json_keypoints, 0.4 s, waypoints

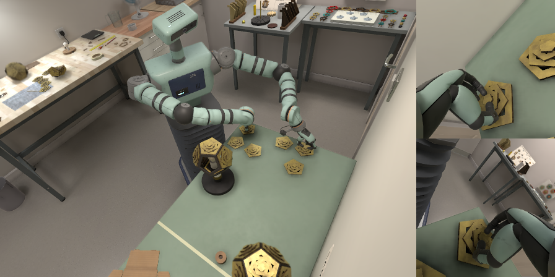R 324 220 15, 0 -1 -100, -75 66 -1, 8, tips 15 24 90, 15 53 91, 5 37 59. L 590 383 15, 1 0 -100, -84 -54 0, 8, tips 14 -24 90, 15 -53 91, 5 -36 59. Base. Camera 1117 -202 927, -67 16 -73, 39 91 -16
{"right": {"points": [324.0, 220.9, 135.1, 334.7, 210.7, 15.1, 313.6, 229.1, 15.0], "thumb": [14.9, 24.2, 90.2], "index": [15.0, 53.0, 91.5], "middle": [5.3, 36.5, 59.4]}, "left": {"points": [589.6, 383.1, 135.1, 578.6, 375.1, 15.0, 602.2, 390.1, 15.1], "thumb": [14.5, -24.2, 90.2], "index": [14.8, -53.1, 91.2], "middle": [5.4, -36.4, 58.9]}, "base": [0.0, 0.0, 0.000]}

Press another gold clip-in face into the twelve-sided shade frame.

{"right": {"points": [323.8, 221.3, 136.5, 331.5, 213.7, 16.6, 316.5, 226.8, 16.4], "thumb": [15.3, 26.9, 88.8], "index": [15.7, 49.8, 90.0], "middle": [5.4, 36.6, 57.0]}, "left": {"points": [589.4, 383.3, 137.1, 581.8, 377.4, 17.1, 598.7, 388.2, 17.1], "thumb": [14.6, -25.9, 89.1], "index": [15.0, -50.7, 90.0], "middle": [5.4, -36.5, 56.6]}}
